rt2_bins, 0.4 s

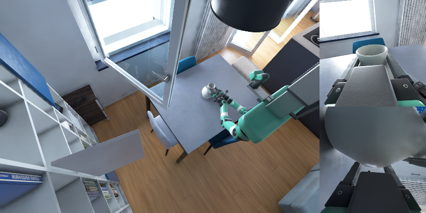R 546 -167 823, 98 18 -6, 6 1 100, 59. L 543 -107 913, 99 -15 -4, -15 -99 -2, 70. Base. Camera 50 914 2310, 36 -28 -89, -55 -84 4

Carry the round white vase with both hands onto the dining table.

0 128 128 123 128 128 128 67 128 128 123 128 128 128 60 128 128 128
